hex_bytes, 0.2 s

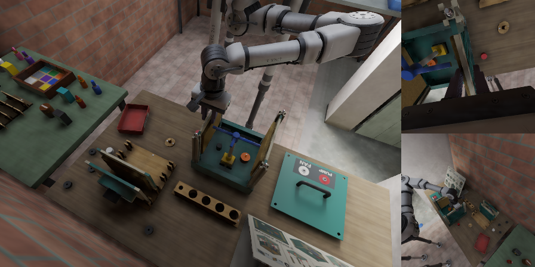R 44 530 409, 0 100 0, -90 0 44, 22. Base. Camera 748, 3 84 54, 100 -3 0

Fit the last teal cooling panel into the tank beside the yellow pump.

8008007C1800800800CCC800800800
